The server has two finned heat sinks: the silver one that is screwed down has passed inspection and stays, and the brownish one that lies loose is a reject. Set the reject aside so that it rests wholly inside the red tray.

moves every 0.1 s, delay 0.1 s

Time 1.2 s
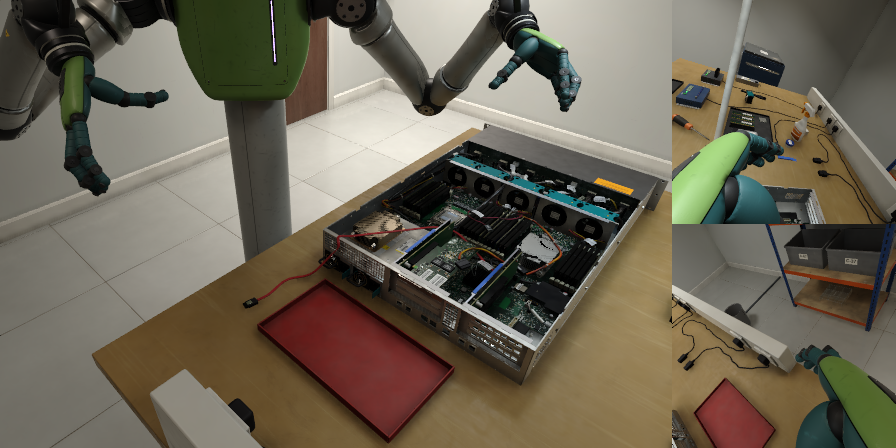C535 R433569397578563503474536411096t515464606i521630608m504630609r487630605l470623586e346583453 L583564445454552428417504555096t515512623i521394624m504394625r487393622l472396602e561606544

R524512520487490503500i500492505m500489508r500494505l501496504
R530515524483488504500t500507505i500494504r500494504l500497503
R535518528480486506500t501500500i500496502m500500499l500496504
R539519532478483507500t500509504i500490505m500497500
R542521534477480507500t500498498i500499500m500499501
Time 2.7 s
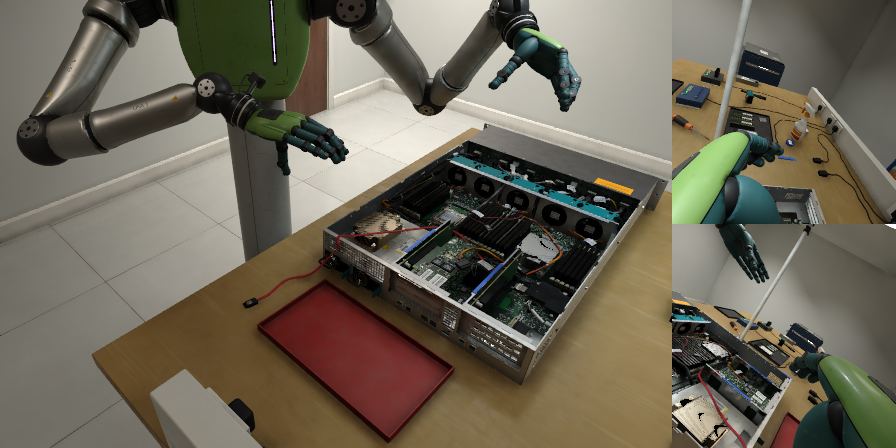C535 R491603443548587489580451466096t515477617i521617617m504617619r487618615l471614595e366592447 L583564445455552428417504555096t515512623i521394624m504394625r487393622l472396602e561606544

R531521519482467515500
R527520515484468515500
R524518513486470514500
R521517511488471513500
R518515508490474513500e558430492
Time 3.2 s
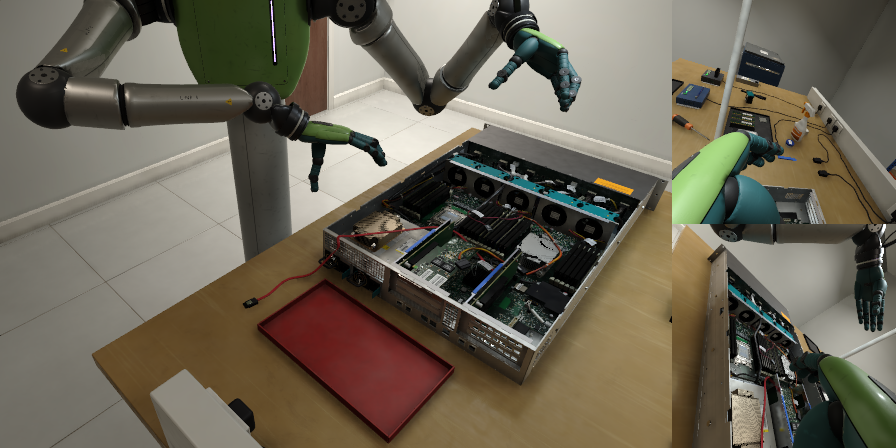C535 R507615454533593483590474534096t515477617i521617617m504617619r487618615l471614595e390562428 L583564444455552428417504555096t515512623i521394624m504394625r487393622l472396602e561606544

R515513504491477512500e548460501
R513511503492479511500e531500504
R511509504495483508500e520520505
R509507504498490504500e511521504
R505505502499496502500e505514502
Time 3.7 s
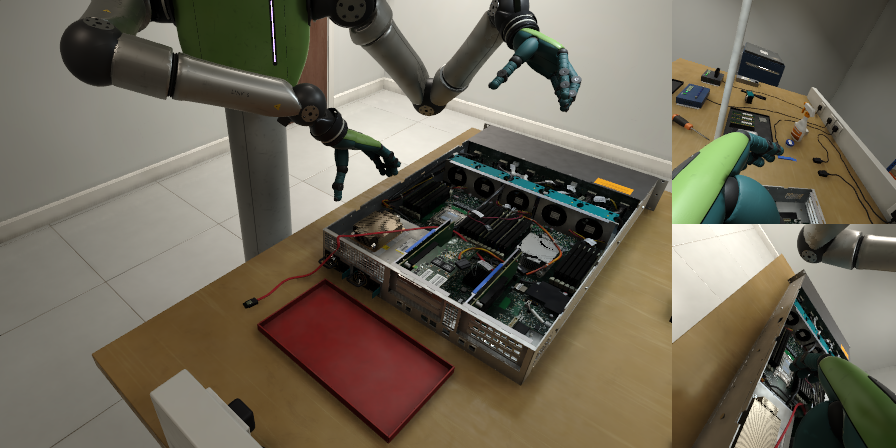C535 R514622457522595480571498570096t515477617i521617617m504617619r487618615l471614595e412548427 L583564444455552428417504555096t515512623i521394624m504394625r487393622l472396602e561606544

hold
hold
hold
R503507493e499513502
R507515488e499528504
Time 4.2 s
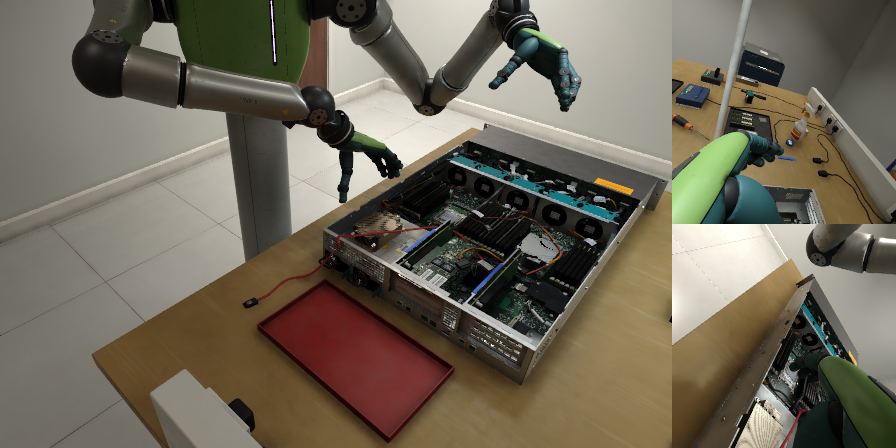C535 R516623457521596480568500573096t515477617i521617617m504617619r487618615l471614595e413554428 L583564445455552428417504555096t515512623i521394624m504394625r487393622l472396602e561606544

R508522486e500538508
R508526488e501542511
R508528490e502540513
R507527493e503534513
R505522495e502529512
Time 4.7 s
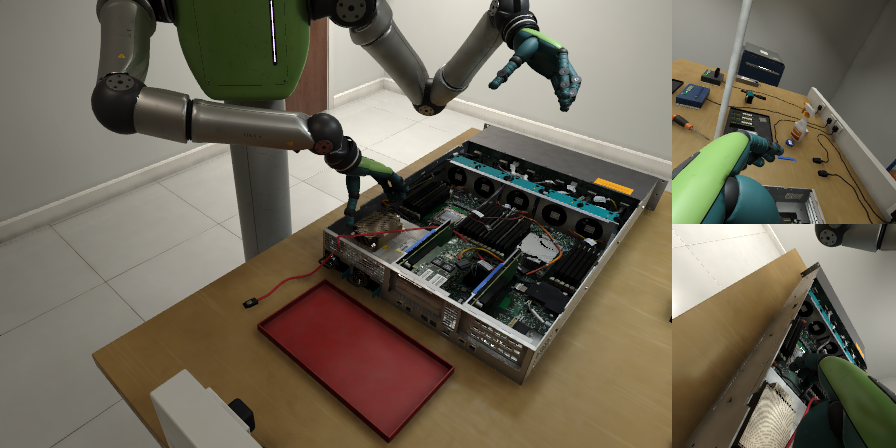C535 R519635451521596480568500573096t515477617i521617617m504617619r487618615l471614595e414571433 L583564445455552428417504555096t515512623i521394624m504394625r487393622l472396602e561606544

R503515496t500502501i500498502m500497502r500497502l500498502e501524511
R502510497t500503501i500499500m500499500e500518509
R501507499500501500500t500513505i500494502m500496501e500512506
R501503500t500502501i500499500m500499500
Rt500507503i500495503m500497501
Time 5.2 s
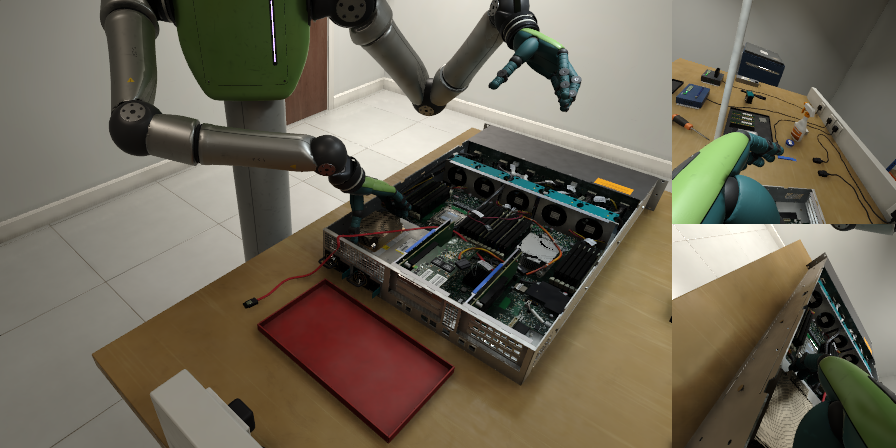C535 R521643449521596480569500573096t515481619i521614618m504615619r487615617l471612597e415583438 L583564445454552428417504555096t515512623i521394624m504394625r487393622l472396602e561606544

Rt501515504i500491504m500495502
Rt500499500i500500501m500497503r500495503l500496503
Rt500499502i500498503m500493505r500490505l500491506
Rt500490497i500506498m500491504r500488504l501488507
Ri500503498m500489502r500489502l501489506
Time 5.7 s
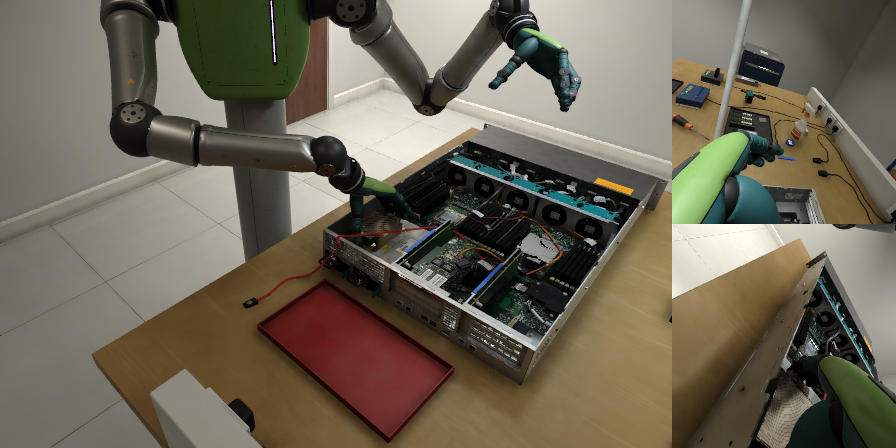C535 R521643449521596480569500572096t515487622i521611621m504610623r487610620l471608600e415583438 L583564445454552428417504555096t515512623i521394624m504394625r487393622l472396602e561606544

Rm500489500l500494503
Rt500512504i500491504m500499501r500498501l500501500
Rt501531506i500482506m500497501r500501500
Rt501546504i499474507m500492501r500501500
Rt501543501i499478504m500485500r500491501
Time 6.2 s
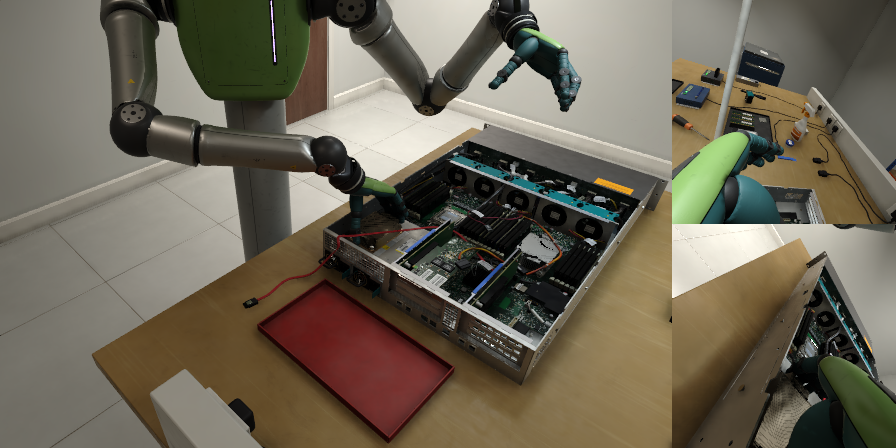C535 R521643449521596480569500572096t515490623i521605623m504603626r487603621l472601604e415583438 L583564444454552428417504555096t515512623i521394624m504394625r487393622l472396602e561606544

Rt501541501m500484500
Rr501490502
Ri500479504
Rr501490502
R501499501501500498500
R500495500504501496500
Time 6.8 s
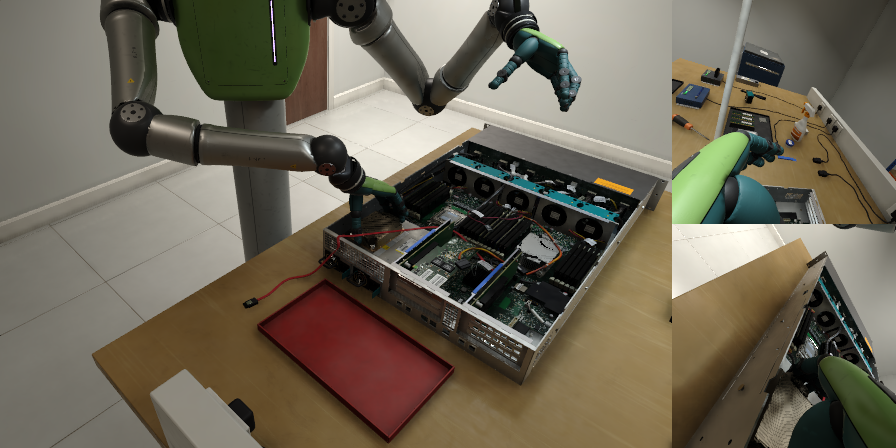C535 R521643449520596480569501573096t515490623i521605623m504603626r487603622l472601604e415583438 L583564445455552428417504555096t515512623i521394624m504394625r487393622l472396602e561606544

R500491500507502493500
R501487501508504491500t499541501r501490502
R503485503508506491500
R506485506507508492500t496540501m501483501
R511488511505509494500
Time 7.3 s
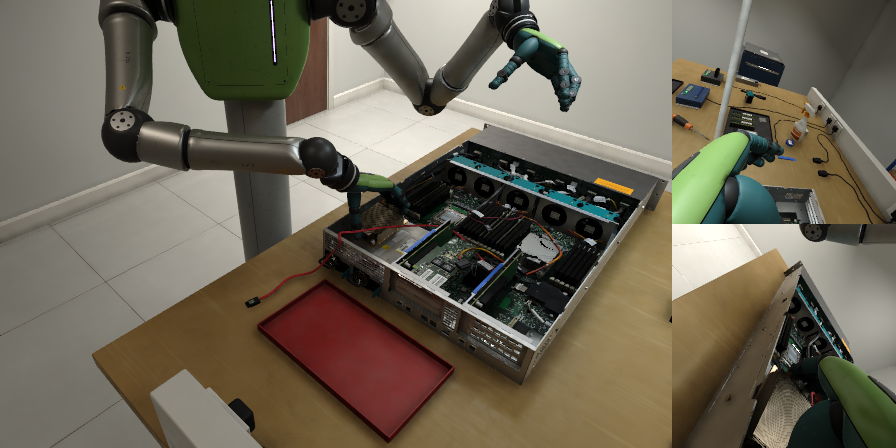C535 R522638450532594489573483566096t517490623i521606623m504603626r487603622l472601604e408588440 L583564444454552428417504555096t515512623i521394624m504394625r487393622l472396602e561606544

R515490515502509497500
R517490518500508500500
R516487518498507502500
R514484515496505505500t495540501i500478504r501491502
R511479512495504507500
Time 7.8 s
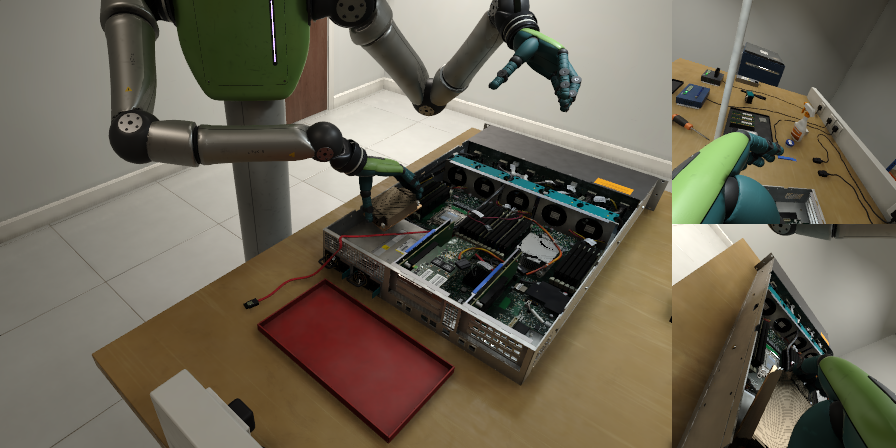C535 R530632459531594486582481555096t517490623i521606623m504603626r488603622l472601604e416586440 L583564444454552428417504555096t515512623i521394624m504394625r487393622l472396602e561606544

R508477507494504508500
R503477503494504508500
R500480499496503507500
R499485497497502505500
R499491497498502503500t497538501m500482500
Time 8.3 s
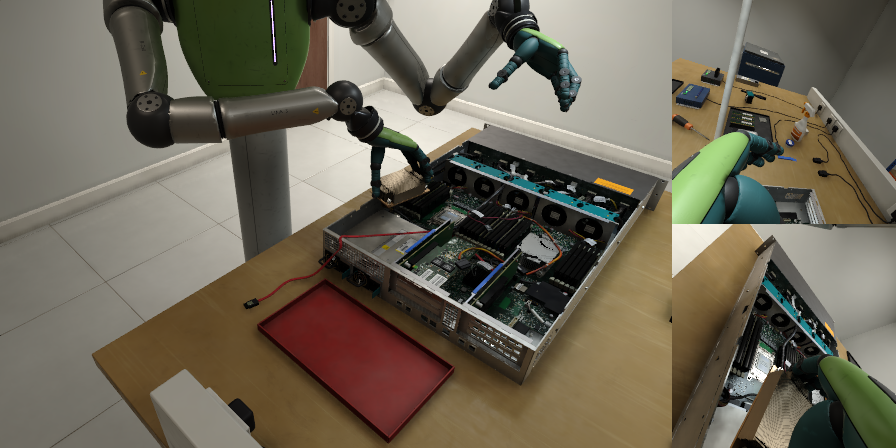C535 R532622460517595476586497551096t515490623i521605623m505604626r488603622l472601604e423578438 L583564445454552428417504555096t515512623i521394624m504394625r487393622l472396602e561606544

hold
hold
hold
R495498490500502500500e494496496
R491496479500505500500e488495493
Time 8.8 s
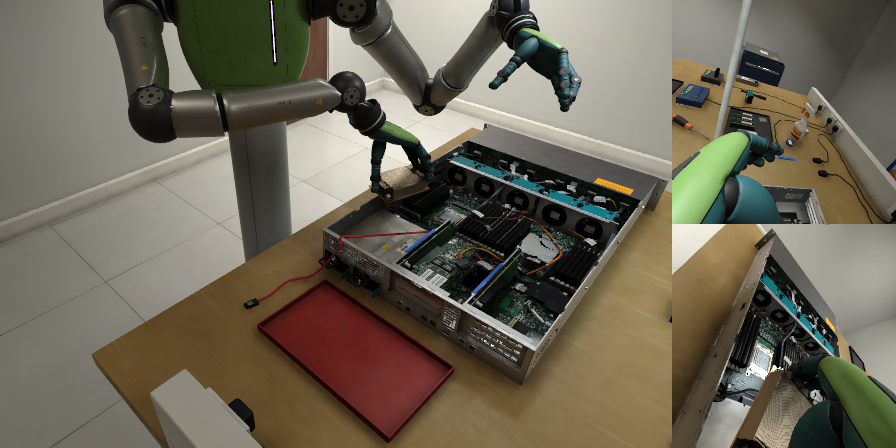C535 R531620458514596474588500548096t515490623i521605623m505604626r488604622l472601604e423575437 L583564445454552428417504555096t515512623i521394624m504394625r487393622l472396602e561606544

R487495470500508500500e484496493
R485496467501510500500e482497493
R483497461500513500500e479497493
R481497457500515500500t498537501r500490502e479498494
R481498456500516500500e480499495
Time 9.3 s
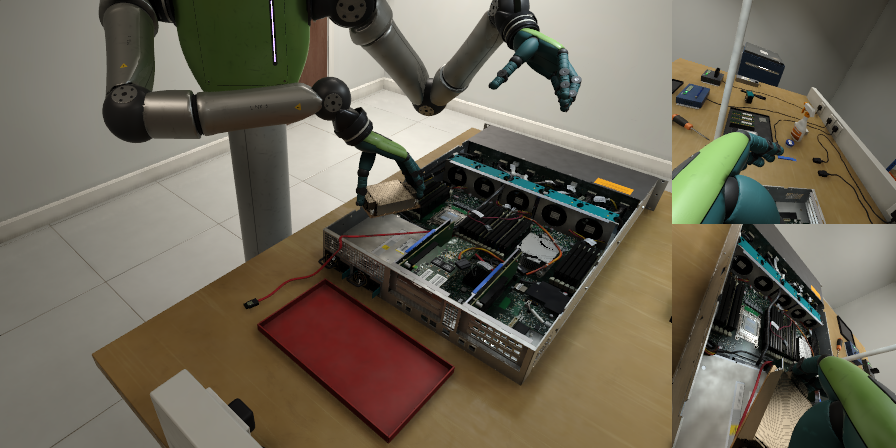C535 R524619441509596472595500531096t515490623i521605623m504604626r488603622l472601604e416574434 L583564444454552428417504555096t515512623i521394624m504394625r487393622l472396602e561606544

R481500456500518500500e482500496
R483500458499518500500e485500497
R484500461499518500500e488500498
R483501461500518500500e489500499
R483502460500517499500e491501499
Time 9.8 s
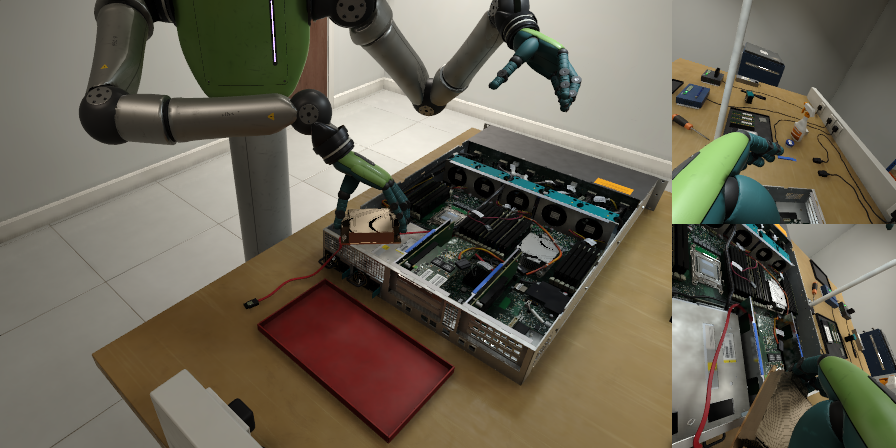C535 R514619418499596471600500499096t515490623i521605623m504604626r488603622l472601604e407574432 L583564445454552428417504555096t515512623i521394624m504394625r487393622l472396602e561606544

R482506458499517500500e492502500
R482511458499516500500t498536501i500477504e494503501
R485521464500513500500e496507503
R487530470500510500500e499512505
R489536475499507500500e501515507
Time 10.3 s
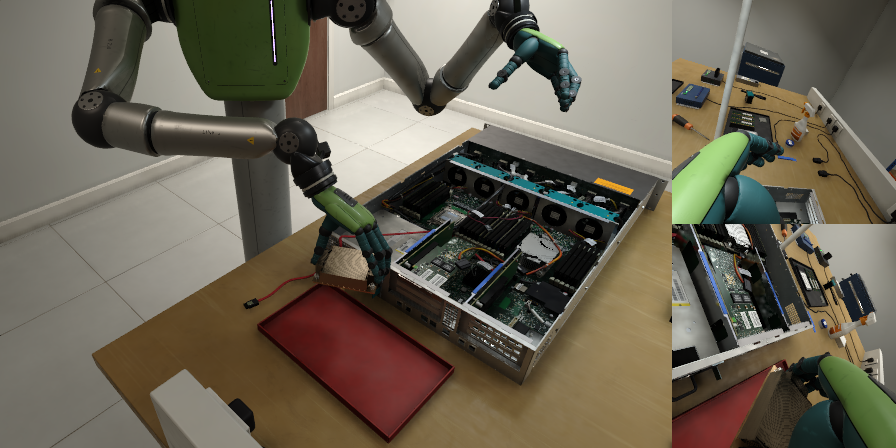C535 R505627397491596473596500471096t515490623i521605623m504604626r488603622l472601604e403576433 L583564444455552428417504555096t515512623i521394624m504394625r487393622l472396602e561606544

R491537479499506500500e503515507
R494535486500504500500e506513507
R497532491500503500500e506512507
R499524496
R500517499
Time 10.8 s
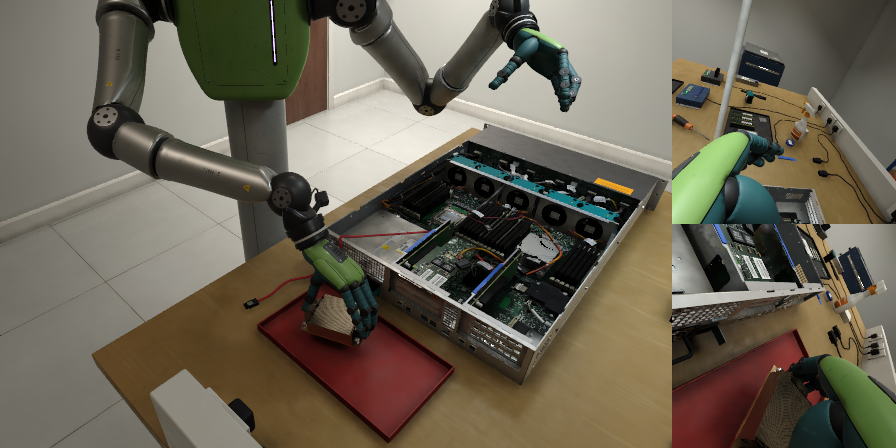C535 R501646388489596474592500462096t515490623i521605623m504604626r488603622l472601604e405584437 L583564444455552428417504555096t515512623i521394624m504394625r487393622l472396602e561606544

R500509500
hold
hold
hold
R500500501
R500502500
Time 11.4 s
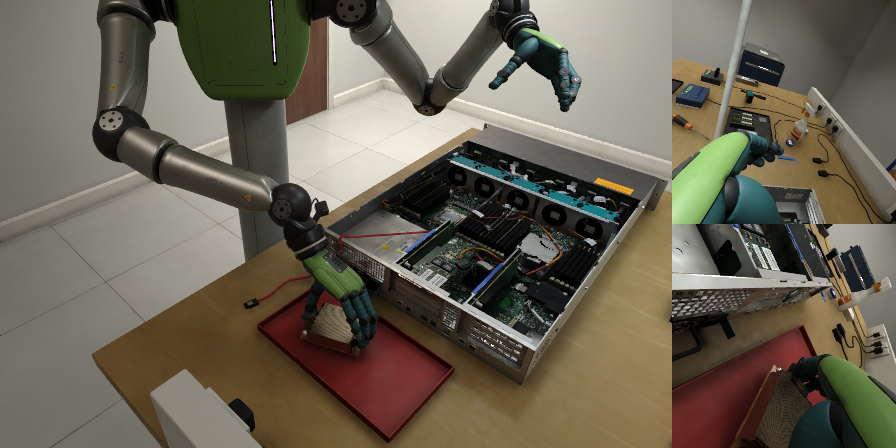C535 R501650388489596473593500462096t515490623i521605623m504604626r488603622l472601604e406586438 L583564444454552428417504555096t515512623i521394624m504394625r487393622l472396602e561606544

R500504500t499536501m499481500r501489502
R501504500
R501504501
R500504501
R500505500
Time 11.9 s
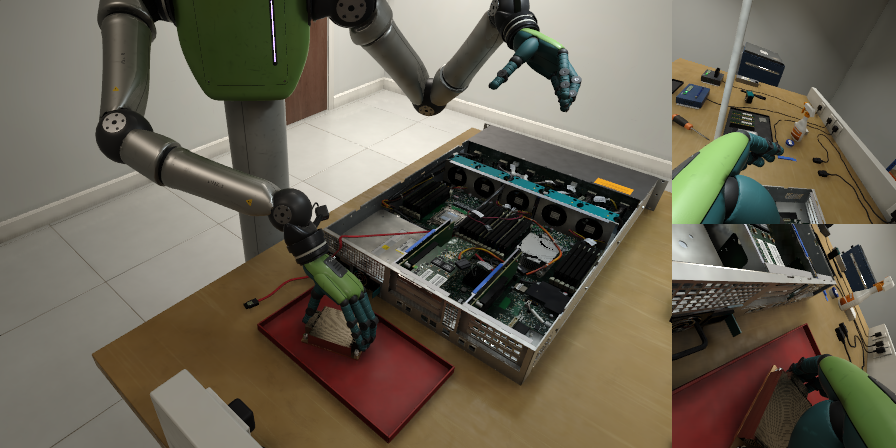C535 R501653388489596473593500462096t516490623i521605623m504603626r488603622l472601604e407587439 L583564444454552428417504555096t515512623i521394624m504394625r487393622l472396602e561606544

R500505500
R500498500
R499498500
hold
hold
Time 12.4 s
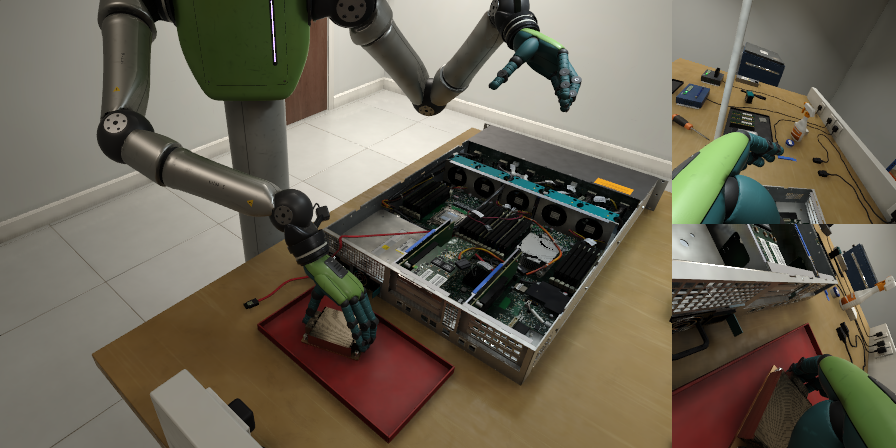C535 R501653388488596473593501462096t516490623i521605623m504603626r488603622l472601604e408587439 L583564445454552428417504555096t515512623i521394624m504394625r487393622l472396602e561606544

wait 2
R499500499t498523503i500485504m500488501r500493501
Rt499505501i500496501m500497500r500498500
Rt500499500i500501500m500501500r500501500
R500500500t500499500i500501499m500502500r500502500l500501499
Rt500499500i500501499m500502500r500502500l500502499
Rt500499500i500502499m500502499r500502499l500503498
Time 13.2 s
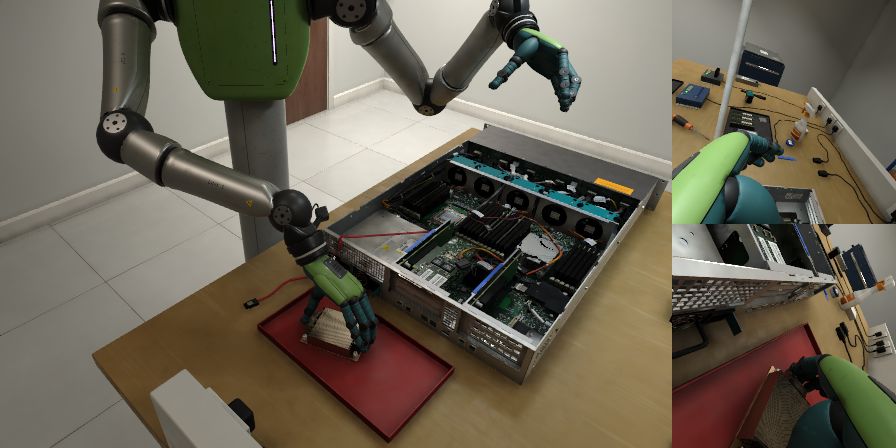C535 R501653388489596473593500462096t516486622i521608622m504605626r487605622l472600604e407587439 L583564445454552428417504555096t515512623i521394624m504394625r487393622l472396602e561606544

Rt500495498i500508496m500506497r500506497l499510493
Rt499493496i500508496r500506497
Rt499495497m500504498l499508494
Rt499499499i500501500m500502499r500502499
Ri500498501m500501499r500501499
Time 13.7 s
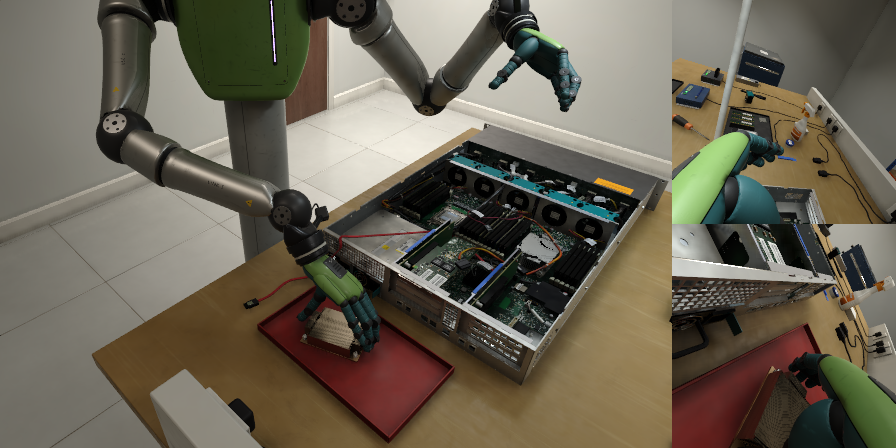C535 R501653388489596473593500462096t515480620i521616618m504612623r487612619l472607600e407587439 L583564445454552428417504555096t515512623i521394624m504394625r487393622l472396602e561606544

Rt500501500i500496502
R500499501t500499498i500499500m500502498r500503498
R501494502t500498498i500501500m500503498r500504498l500504497
R501486504
R503474507
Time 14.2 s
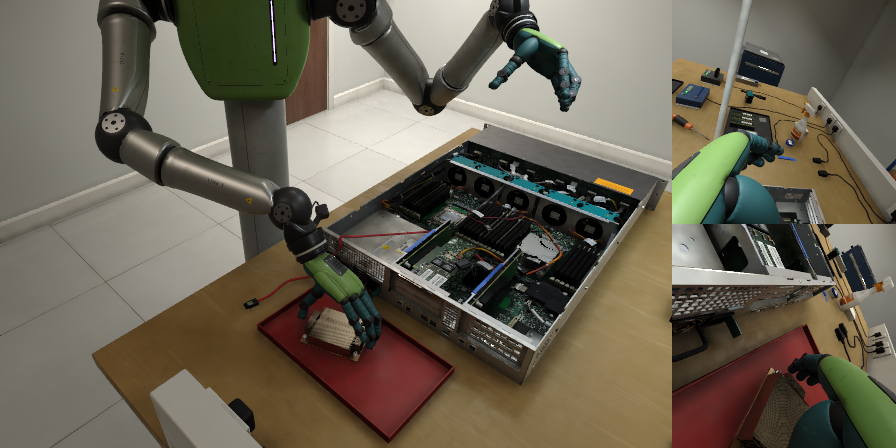C535 R501651388489596473593500462096t515480618i521614619m504614621r487615617l473609599e407587439 L583564445454552428417504555096t515512623i521394624m504394625r487393622l472396602e561606544

R504465509l499504497
R505458512
R505457513l499502498e496483490
R505461511e498483491
R504470509e500487494
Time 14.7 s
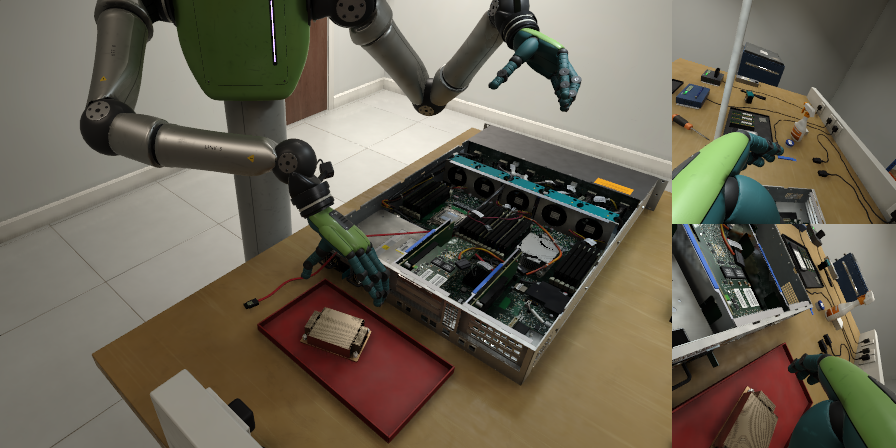C535 R503631394489596473593500462096t515479618i521615619m504615620r487616616l472612597e404581435 L583564445454552428417504555096t515512623i521394624m504394625r487393622l472396602e561606544

R502480506l499503498e500492496
R501488503e500495498
R501495501l500503498e500497499
hold
hold
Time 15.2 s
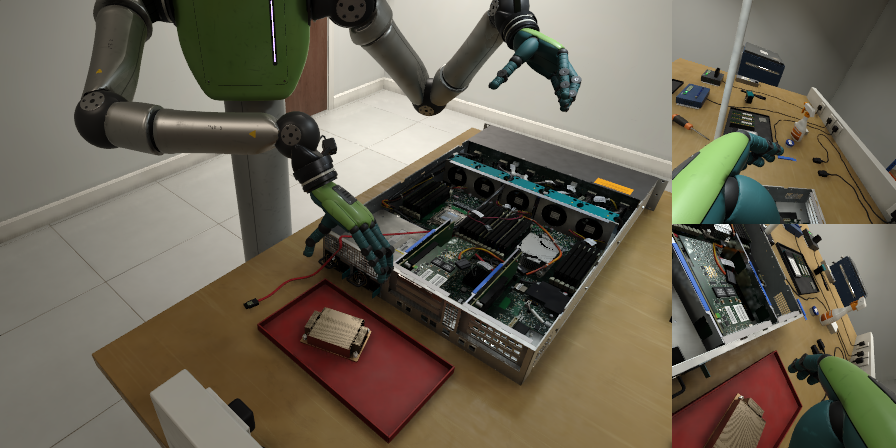C535 R504623396489596473593500462096t515479618i521615619m504615620r487616616l472613596e404576433 L583564445454552428417504555096t515512623i521394624m504394625r487393622l472396602e561606544

hold
hold
hold
hold
hold
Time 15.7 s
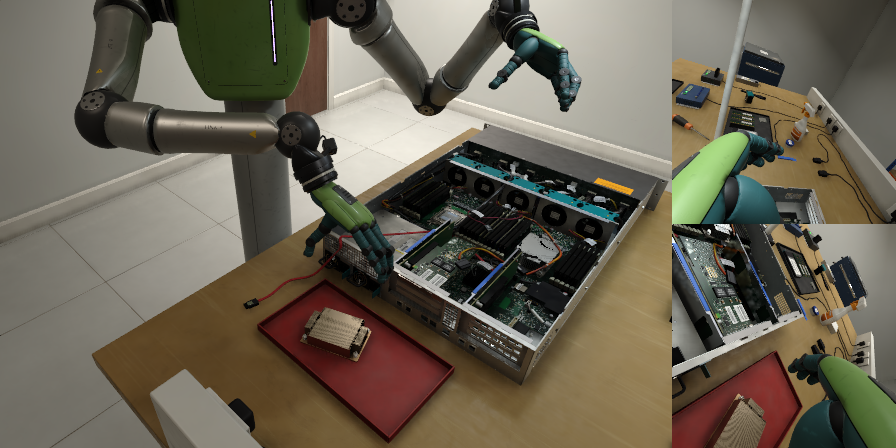C535 R504623396489596473593500462096t515479618i521615619m504615620r487616616l472613596e404576433 L583564445454552428417504555096t515512623i521394624m504394625r487393622l472396602e561606544

hold
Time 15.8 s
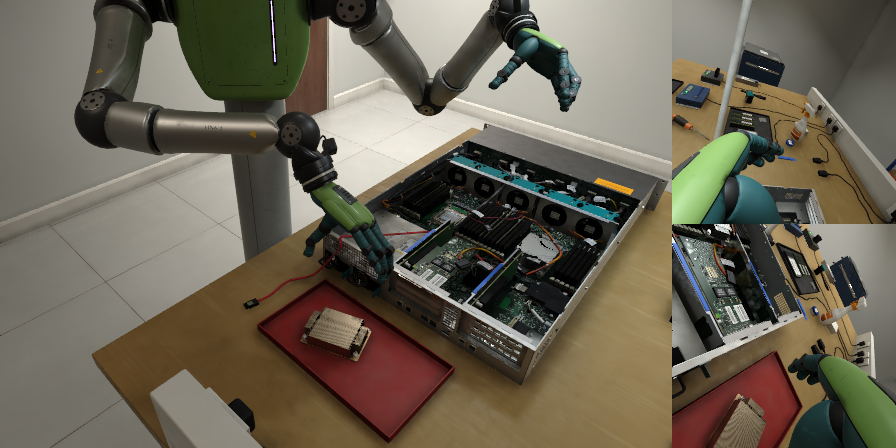C535 R504623396489596473593500462096t515479618i521615619m504615620r487616616l472613596e404576433 L583564445454552428417504555096t515512623i521394624m504394625r487393622l472396602e561606544

hold
hold
hold
hold
hold
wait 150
done
